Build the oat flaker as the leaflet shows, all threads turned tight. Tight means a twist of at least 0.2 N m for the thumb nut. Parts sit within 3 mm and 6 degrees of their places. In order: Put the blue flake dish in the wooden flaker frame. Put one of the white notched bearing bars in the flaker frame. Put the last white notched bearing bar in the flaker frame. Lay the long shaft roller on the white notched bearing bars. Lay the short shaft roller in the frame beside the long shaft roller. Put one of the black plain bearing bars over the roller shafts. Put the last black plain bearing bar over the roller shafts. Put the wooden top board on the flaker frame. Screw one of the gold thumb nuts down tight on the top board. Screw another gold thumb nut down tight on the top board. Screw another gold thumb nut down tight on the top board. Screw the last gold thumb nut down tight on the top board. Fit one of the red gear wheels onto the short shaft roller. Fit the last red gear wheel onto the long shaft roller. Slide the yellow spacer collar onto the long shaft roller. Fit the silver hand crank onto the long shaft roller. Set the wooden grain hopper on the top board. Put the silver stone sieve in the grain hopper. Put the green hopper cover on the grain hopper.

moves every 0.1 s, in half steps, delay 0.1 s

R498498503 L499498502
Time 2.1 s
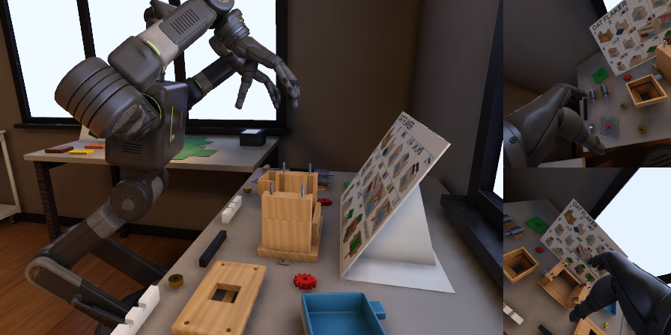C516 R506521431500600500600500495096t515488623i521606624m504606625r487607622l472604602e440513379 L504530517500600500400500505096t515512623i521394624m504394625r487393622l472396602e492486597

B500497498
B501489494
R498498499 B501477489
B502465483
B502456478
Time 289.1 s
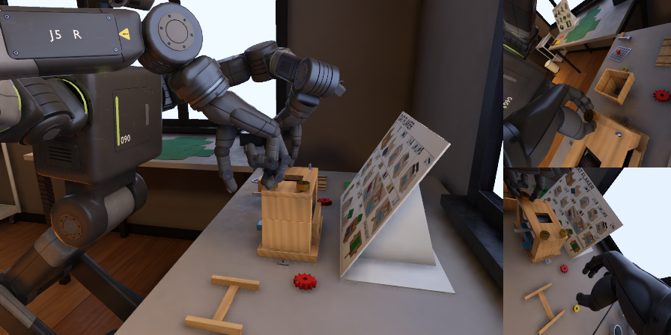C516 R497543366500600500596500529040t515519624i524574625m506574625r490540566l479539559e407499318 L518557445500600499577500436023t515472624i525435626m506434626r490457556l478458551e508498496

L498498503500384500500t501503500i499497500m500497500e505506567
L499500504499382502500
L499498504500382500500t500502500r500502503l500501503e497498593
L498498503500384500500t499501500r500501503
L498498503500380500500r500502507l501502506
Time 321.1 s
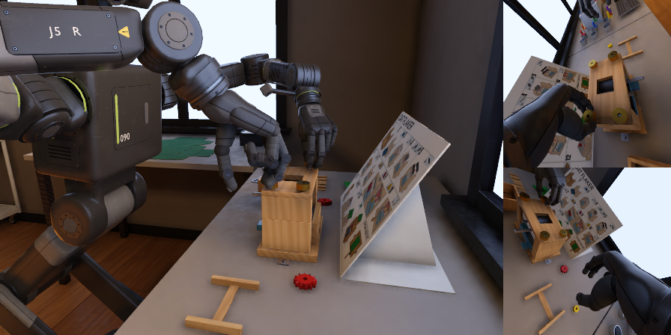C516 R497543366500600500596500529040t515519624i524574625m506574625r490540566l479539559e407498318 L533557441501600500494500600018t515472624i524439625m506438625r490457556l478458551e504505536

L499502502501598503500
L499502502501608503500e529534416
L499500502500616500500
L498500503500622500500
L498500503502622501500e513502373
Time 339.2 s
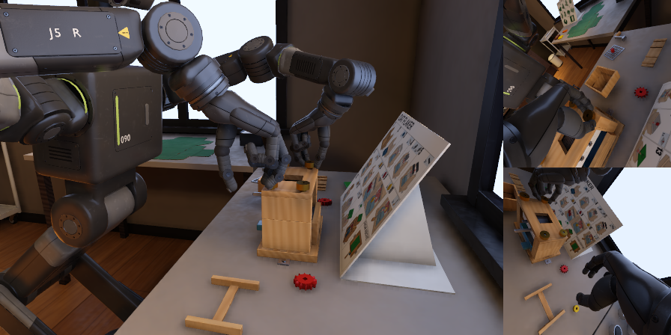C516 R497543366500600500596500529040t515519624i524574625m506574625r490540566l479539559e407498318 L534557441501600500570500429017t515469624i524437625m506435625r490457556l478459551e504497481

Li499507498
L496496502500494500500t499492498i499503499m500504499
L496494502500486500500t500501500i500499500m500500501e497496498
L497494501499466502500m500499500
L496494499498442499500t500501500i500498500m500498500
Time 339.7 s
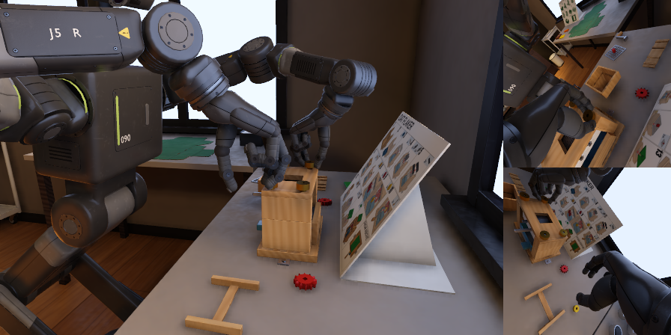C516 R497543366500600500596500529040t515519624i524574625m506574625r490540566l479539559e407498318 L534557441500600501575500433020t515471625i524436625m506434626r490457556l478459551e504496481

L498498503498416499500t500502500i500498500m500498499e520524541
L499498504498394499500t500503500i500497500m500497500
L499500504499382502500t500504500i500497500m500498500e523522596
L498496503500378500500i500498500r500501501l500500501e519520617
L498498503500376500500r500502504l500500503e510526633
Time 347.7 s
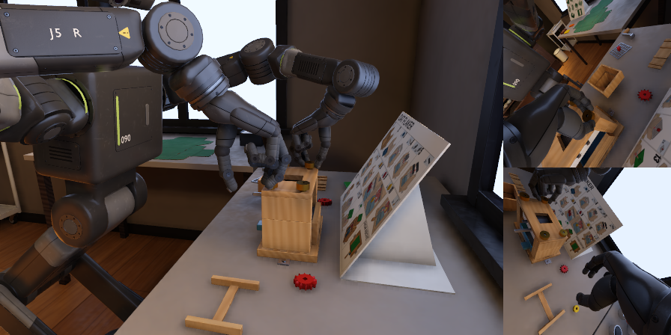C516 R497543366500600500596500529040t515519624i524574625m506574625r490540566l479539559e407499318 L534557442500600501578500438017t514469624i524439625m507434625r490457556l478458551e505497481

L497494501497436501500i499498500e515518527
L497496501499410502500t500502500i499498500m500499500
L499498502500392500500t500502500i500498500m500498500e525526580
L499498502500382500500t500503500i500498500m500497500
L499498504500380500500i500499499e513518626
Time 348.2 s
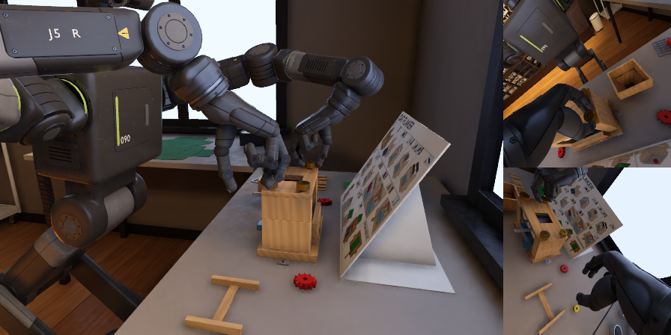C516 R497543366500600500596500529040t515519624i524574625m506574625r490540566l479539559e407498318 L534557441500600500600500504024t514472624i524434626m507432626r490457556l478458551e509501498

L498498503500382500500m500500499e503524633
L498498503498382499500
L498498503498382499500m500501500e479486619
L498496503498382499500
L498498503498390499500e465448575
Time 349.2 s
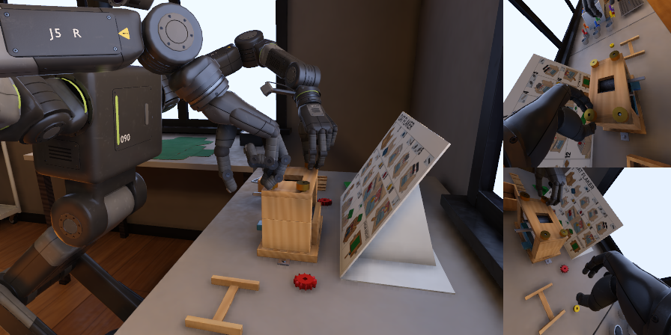C516 R497543366500600500596500529040t515519624i524574625m506574625r490540566l479539559e407498318 L534557441500600500465500594027t514474624i524432626m507431625r490458557l478459552e496478530

L496496502500440500500r500501507l501501506e449398419
L498496503500446500500i500499500r500501505e462434435
L499498504500448500500r500501504l501501504e479466456
L501500503500448500500r500500502l500500502e494488474
L501500503500436500500e508506481
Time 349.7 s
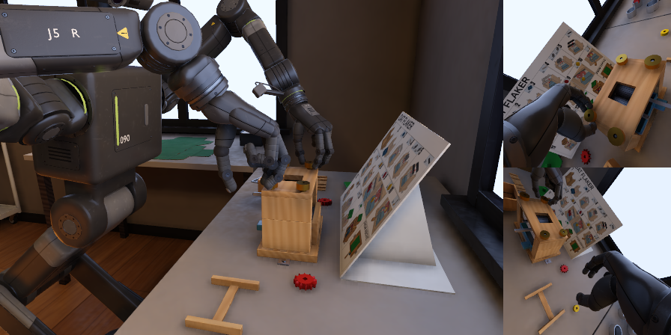C516 R497543366500600500596500529040t515519624i524574625m506574625r490540566l479539559e407498318 L533557442500600500424499565028t514475624i524431626m507431625r490460565l479461558e489463516

L500500500500416500500r500500501l500500501e526526479
L500500500498408499500e537540475
L500500500498418499500e538544473
L499500502500440500500e530538477
L498496503500468500500
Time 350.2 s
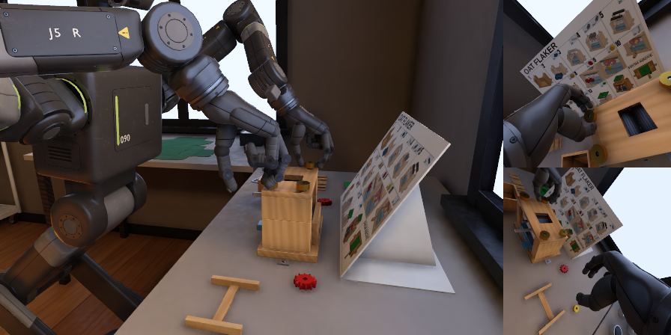C516 R497543366500600500596500529040t515519624i524574625m506574625r490540566l479539559e407498318 L534557441500600499400500502029t514475624i524431626m507431625r490460566l479461560e496471510

hold
hold
hold
L499500502503506499500t501499500i500503500m500502500
L498500499503514499500t501496500i500506500m500505500
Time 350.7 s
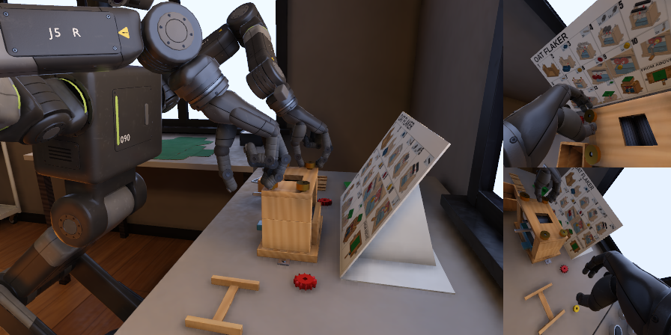C516 R497543366500600500596500529040t515519624i524574625m506574625r490540566l479539559e407498318 L533557441500600500400500494029t514475624i524431626m507431625r490460566l479461560e497472510

L497498501500532500500i500506500m500505500e512524540
L498498503499554502500t500496500i500506500m500505500e517540570
L498500506499578502500t500502500i499507500m500501500
L499498504499596502500t500497499i499504499m500502499
L496498502498592499500t500489497i498506497m500504498r500500498l500500498e498534569
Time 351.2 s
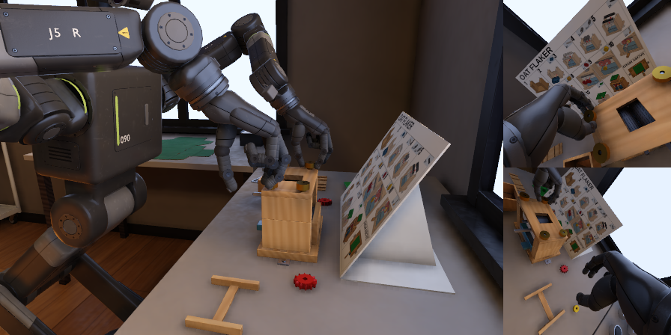C516 R497543366500600500596500529040t515519624i524574625m506574625r490540566l479539559e407498318 L533557441499600501408499539021t515473624i524437627m506436626r490460566l479461560e499480526

L496498502498582499500t501483495i498509496m499508497r500500497l501500497
L497498501498576499500
L499498502499572502500t501485496i499510497r500500497l501499497e517570536
L499498502499574502500t500489498i499508498m500506498r500500497
L501498503499574502500t500490498i499507498m500505498l500500498
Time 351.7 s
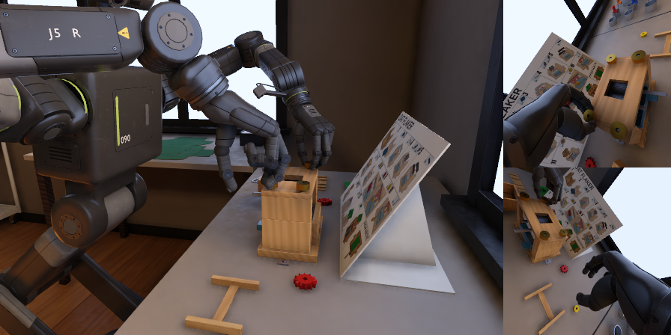C516 R497543366500600500596500529040t515519624i524574625m506574625r490540566l479539559e407499318 L533557441500600501455499589018t516471624i524438625m506437625r490460562l479460556e501494536

L499498502498578499500r500500497l500500498
L498498503498584499500t500488497l500500498
L499498502500594500500t500486496i499508497m500506497r500499497l500499498
L501498503500602500500i499509497m500507497l500499498e529538430
L501498503500610500500t499490497i499507498m500506498
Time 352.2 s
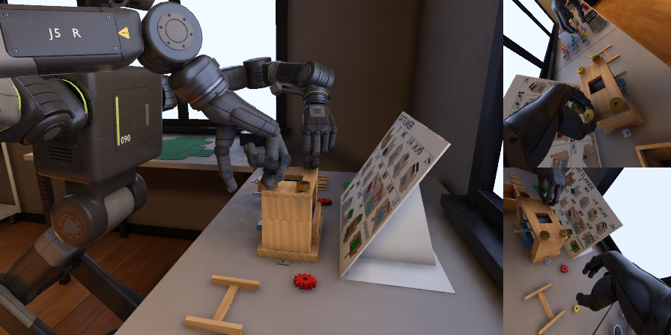C516 R497543366500600500596500529040t515519624i524574625m506574625r490540566l479539559e407498318 L533557441499600501528499596018t516471624i524437625m506437625r490459558l479460553e507508529

L499498502498614499500t499488497i498508498r499499499l500499499
L499498502500614500500t499486496i498510497m500508497l500499499e518512383
L501498503500616500500r499499499
L501498503501610498500r500499499
L499498502501598498500t500485496e492492399
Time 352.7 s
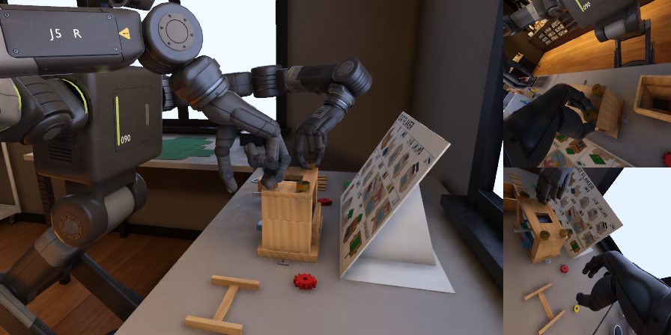C516 R497543366500600500596500529040t515519624i524574625m506574625r490540566l479539559e407499318 L533557441499600499596501528018t515470624i524437626m506437625r490458556l478458551e511512501

L499498502501586498500r500499499e486466415
L499498502501576498500e479440425
L501498503502570497500e475436434
L501496503502556497500e476450450
L501496503502530497500
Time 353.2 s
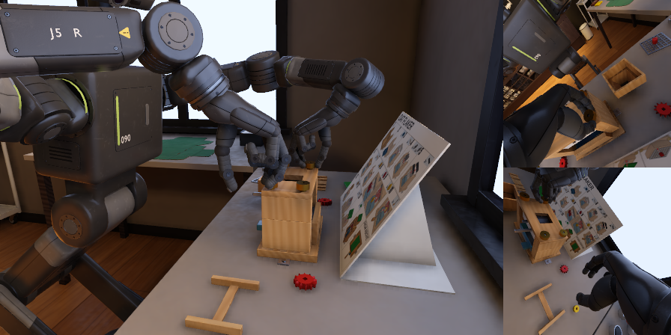C516 R497543366500600500596500529040t515519624i524574625m506574625r490540566l479539559e407498318 L533557441499600500591501459018t515471624i524438626m506437625r490457556l478458551e507500484

hold
L501498503501502498500
Lt500486496i498508498
Lt499490497i499506498m500506498
Lt499492497i499506498m500505498
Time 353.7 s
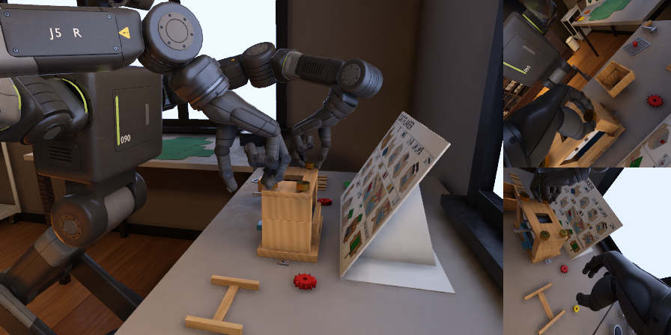C516 R497543366500600500596500529040t515519624i524574625m506574625r490540566l479539559e407498318 L533557441499600500587501451018t515471624i524437626m506437625r490457556l478458551e506500483

L501496503501494498500t500496499i500503499m500502499
L501494503501486498500t500500501i499500500m500500499
L501494503498466499500t500501500i500499500m500499500
L499494504498444499500t500502500i500499500m500499500
L499496504498418499500t500503500i500499500m500499500
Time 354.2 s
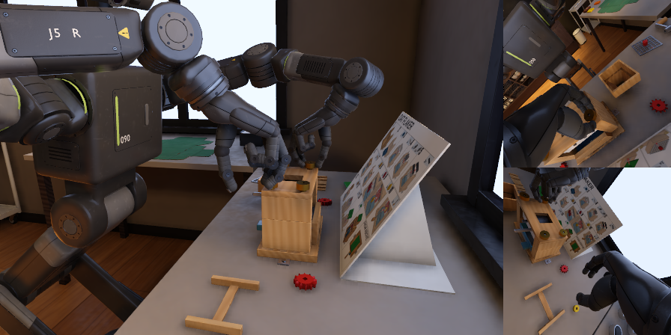C516 R497543366500600500596500529040t515519624i524574625m506574625r490540566l479539559e407498318 L534557441500600500596500473022t515472624i524435626m506434626r490457556l478458551e507500487

L498498503500400500500t500504500i500497499m500498499e516512589
L498500503500388500500t500502500i499497499m500498499
L498500503500386500500m500498500r500500501e508526625
L498496503498386499500i500498500r500503503l500501501
L498496503498384499500r500502506l501502505
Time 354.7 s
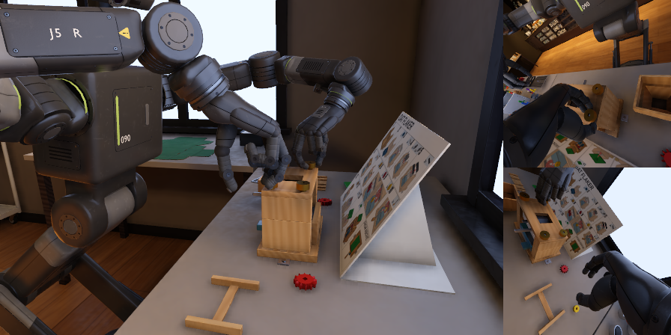C516 R497543366500600500596500529040t515519624i524574625m506574625r490540566l479539559e407499318 L534557441500600501577499563028t515475624i524431625m506431625r490458557l478459551e509504515

L498496503498384499500r500501504l500502504e473470606
L496498502498386499500r500500503l501502504
L496498502498394499500r500500502l501502503e463436560
L496500502498404499500l501501503
L499498502500414500500r500500502e462406498
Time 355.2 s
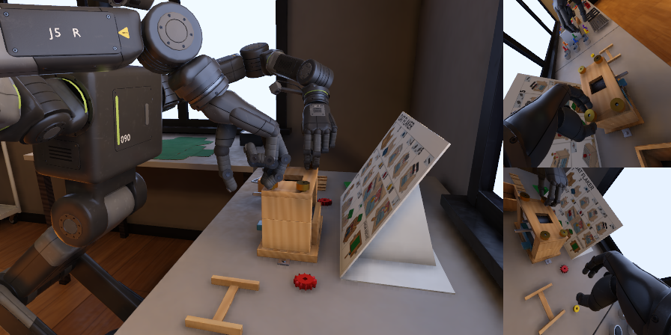C516 R497543366500600500596500529040t515519624i524574625m506574625r490540566l479539559e407499318 L533557441500600501492499600029t515475624i524431625m506431625r490460563l479462557e501491533

L497498501500430500500r500500502
L497498501500442500500r500500502l500499501
L497498501500446500500r500500502e458404434
L499496502498446499500r500500502l500499501e453408424
L498498503501448498500e464436436
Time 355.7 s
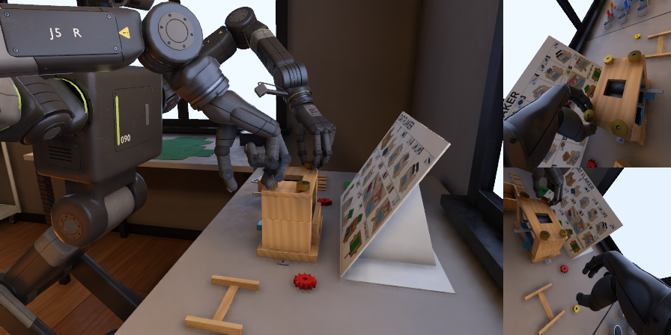C516 R497543366500600500596500529040t515519624i524574625m506574625r490540566l479539559e407498318 L533557441500600500441500581029t515475624i524431625m506431625r490460565l479461559e491467521

L498500503500448500500e481468458
L501500503500448500500e495490475
L501500503498448499500e506504485
L500500500500446500500e516516491
L498498499500442500500e525526493
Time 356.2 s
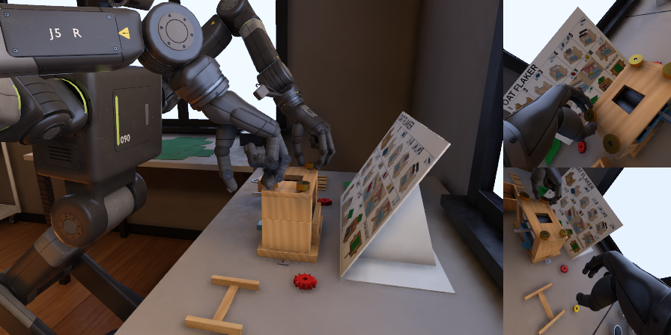C516 R497543366500600500596500529040t515519624i524574625m506574625r490540566l479539559e407498318 L533557441500600500411500547029t515475624i524431625m506431625r490460566l479461559e490464515

L499498502500448500500e525528493
L499496502498470499500
L498498503
hold
hold
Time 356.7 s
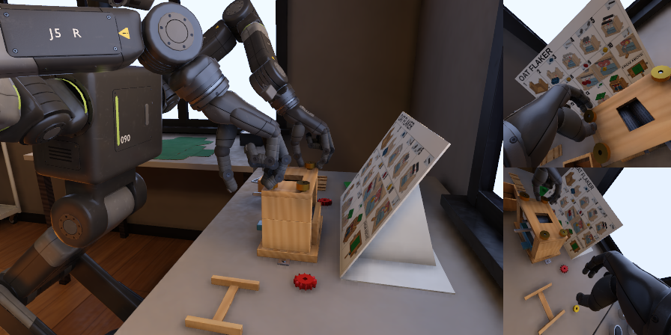C516 R497543366500600500596500529040t515519624i524574625m506574625r490540566l479539559e407498318 L533557441500600500403500524029t515475624i524431625m506431625r490460566l479461559e493468514

Lt500499500i500501500m500502500e507510505
L499498502500506500500t500495500i500504500m500505500e511518515
L499498502500532500500m500505500e526550554
L498498503500560500500t500496500i499505500m500505500e531576585
L500500507500570500500t500501500i499505500m500501500
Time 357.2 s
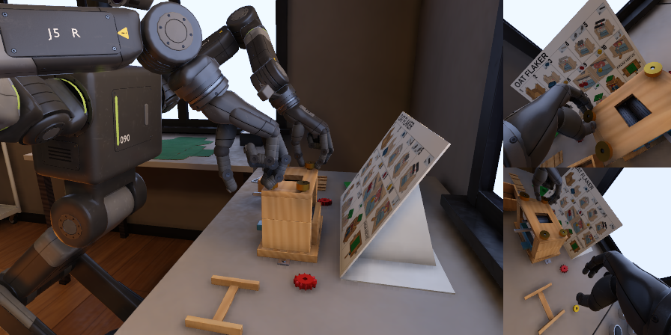C516 R497543366500600500596500529040t515519624i524574625m506574625r490540566l479539559e407498318 L533557441500600501410500544021t515472625i524435625m506435626r490460566l479461559e498477524

L501498506500566500500i500505500
L499498502500560500500t500494498i500502499m500503498
L497498501500554500500t502481495i499508497m500509496r500500497l500500498
L496498502499548502500t503471490i498513495m500514494
L497496501497544501500t502478493i498512496m500510496r500500497l501500497
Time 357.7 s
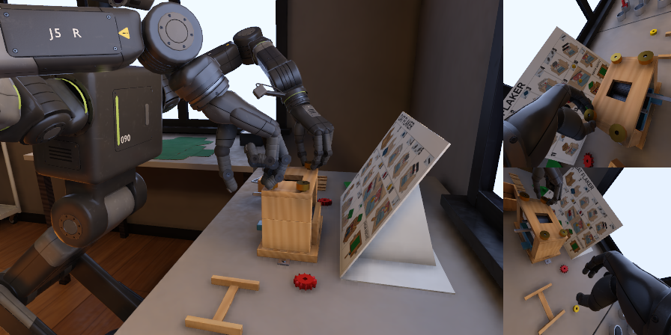C516 R497543366500600500596500529040t515519624i524574625m506574625r490540566l479539559e407499318 L533557442500600501444499583017t515469624i524436625m506438624r490460564l478461558e499486534

L497496501498542499500t502481493r500500497
L497496501500542500500r500500497l501499498
L497498501500544500500r500500497l501499498
L497498501500544500500t502479493r500500497l500500498
L496496502500542500500t503476491i498513495m499511495l500500498
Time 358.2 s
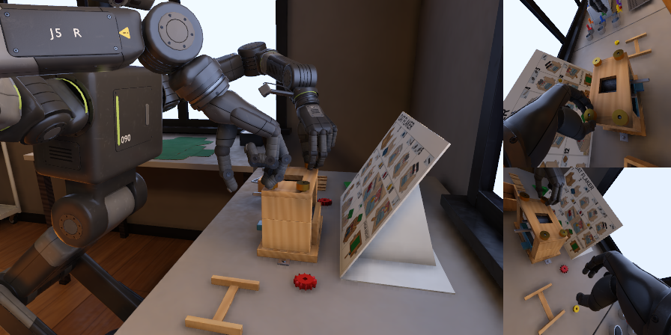C516 R497543366500600500596500529040t515519624i524574625m506574625r490540566l479539559e407499318 L534557441500600501478500598017t515470624i524436625m506438624r490460560l479460554e502496537

L496496502500542500500t502479493i498512496m499510496r500499497l500500498e512528489
L496496502500542500500t503476491i498513495m499511495l500499498
L494496501500540500500t503473490i498515495m500512495
L496496502500526500500t503476491i498513495m500511495r499499498l500499499
Lt504473490i498515495m500512495l500499499
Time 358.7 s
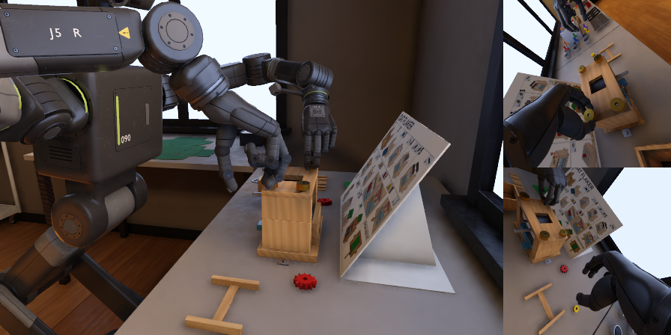C516 R497543366500600500596500529040t515519624i524574625m506574625r490540566l479539559e407498318 L534557441500600500511500599017t514469624i524436625m506438624r490459557l479459552e505503534

L496496502500502500500t504472489m499513494r500499499
Lr500498499
hold
hold
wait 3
L496496502500522500500
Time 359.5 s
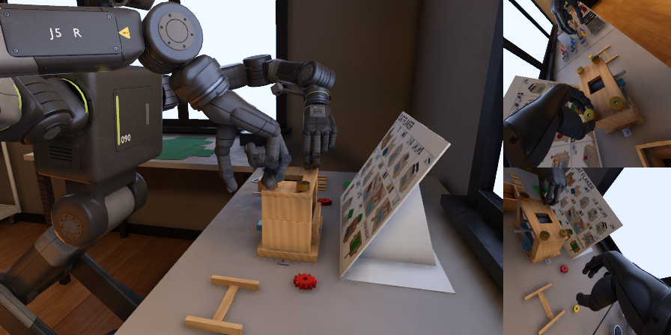C516 R497543366500600500596500529040t515519624i524574625m506574625r490540566l479539559e407498318 L533557441500600500512500599016t514469624i524436625m505439624r490457556l478458551e505503534

L496496502500546500500
L496496502500558500500e517520458
L496496502500556500500
L496496502500536500500
hold
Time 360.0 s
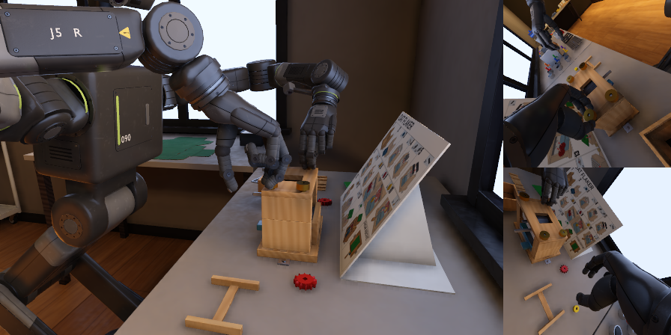C516 R497543366500600500596500529040t515519624i524574625m506574625r490540566l479539559e407498318 L534557441500600500549501587016t515469624i524436625m505439624r490457556l478458551e508508526

L495496504
hold
hold
L495496504501524498500
L497496505501548498500
L498496503503558499500e510502439
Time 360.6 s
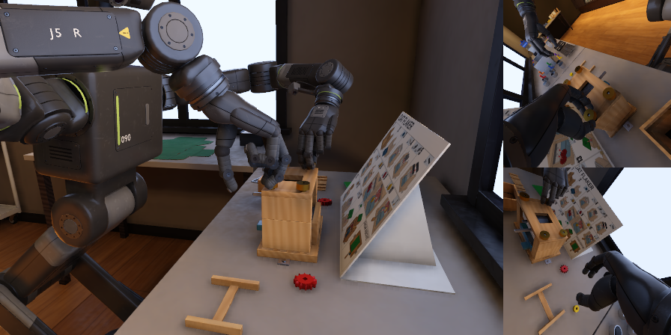C516 R497543366500600500596500529040t515519624i524574625m506574625r490540566l479539559e407498318 L533557441500600499560500580016t515469624i524436625m505439624r490457556l478458551e509509522

L498496503502556501500
L497496505502536501500
Lt500472488i497516494m501511495
hold
hold
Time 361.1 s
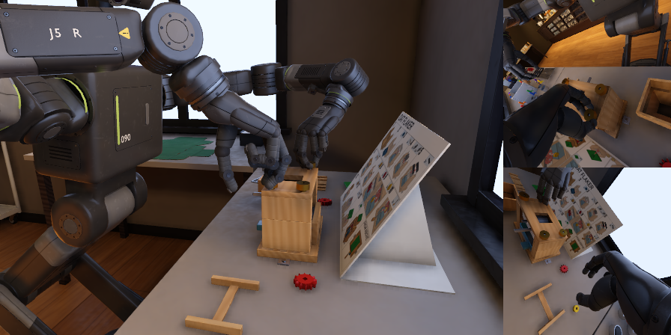C516 R497543366500600500596500529040t515519624i524574625m506574625r490540566l479539559e407498318 L534557441499600500582501558015t518469624i524436625m504440624r490457556l478458551e510510514

L497496505501524498500t498472489
L497496505501548498500
L497496505501558498500
L497496505503556499500e499496438
L495496507503536499500t496472488
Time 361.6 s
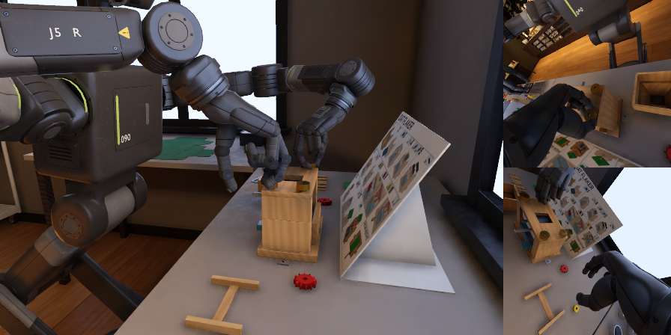C516 R497543366500600500596500529040t515519624i524574625m506574625r490540566l479539559e407498318 L534557441500600499595501530015t519469624i524436625m505440624r490457556l478458551e511510503

L497496508
hold
hold
Lt493472488m501510495
L497496508503512499500
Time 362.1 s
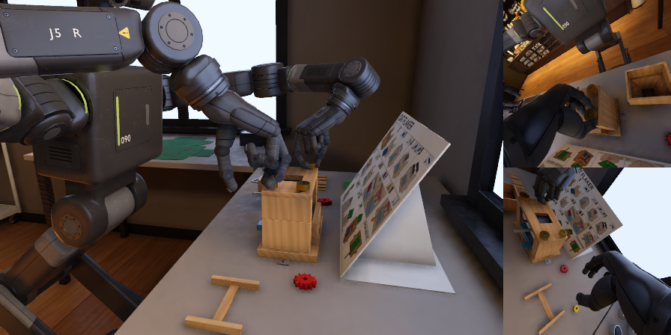C516 R497543366500600500596500529040t515519624i524574625m506574625r490540566l479539559e407498318 L534557441499600499598501520015t520469624i524436625m504441624r490457556l478458551e511510501

L497496508503528499500
L499496509501540498500t492472488
L499496509501546498500
L498496510504536498500
L498496510504520498500t490473488
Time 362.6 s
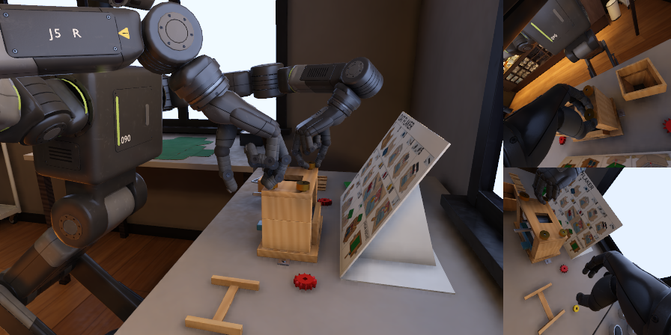C516 R497543366500600500596500529040t515519624i524574625m506574625r490540566l479539559e407498318 L533557441499600499600501493015t520469624i524436625m505441624r490457556l478458551e510510494

hold
L499496512
hold
Lt496480492i498512496m501507496
Lt496493498i499504499m501502499
Lt500501500i500499500m500499500
Lt499501500i500499500m500498500
Lt499501500i500498500m500497500
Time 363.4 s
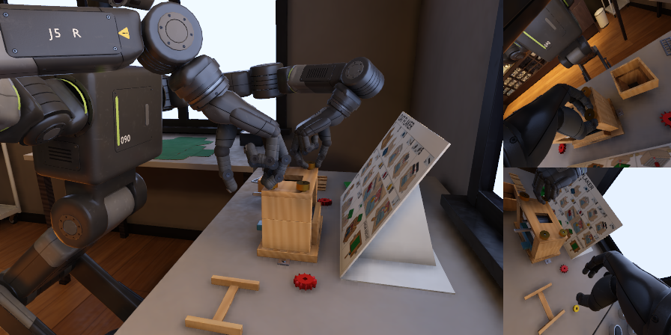C516 R497543366500600500596500529040t515519624i524574625m506574625r490540566l479539559e407498318 L533557441499600499599501488018t521471624i524435625m504441624r490457556l478458551e510510493

Lt499501500i500498500m500497500
Lt498505500i500494500m500494500r500501501l500501501
Lt497510500i500491500m501488500r500501502l500500503
Lt497508500i500494500m501487500r500502506l500501503
Lt497505500m502493500r500501504l501502506
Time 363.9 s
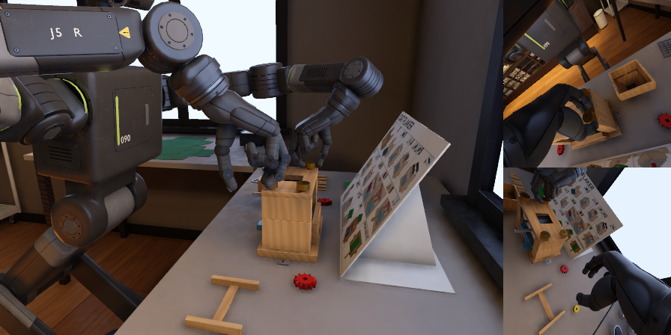C516 R497543366500600500596500529040t515519624i524574625m506574625r490540566l479539559e407499318 L533557442500600500599500488035t518478624i524427625m505429625r490458557l478459553e510510493

Lt498501500m501499500r500502506
Lr500501505l500500503
L498496503l500500502
L499488502r500500502e496482495
L499476502r500500501
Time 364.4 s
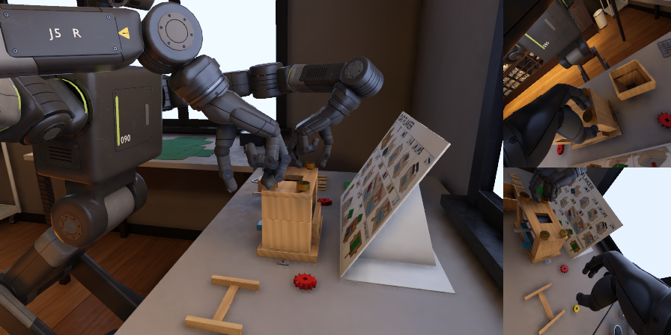C516 R497543366500600500596500529040t515519624i524574625m506574625r490540566l479539559e407499318 L533557442500600501599500488040t516481624i524426625m506425625r490460565l478460558e510509493

L495458497500492500500l501500501
L492448490500480500500
L490450479500458500500e496474509
L487462469498438499500
L485474463498422499500
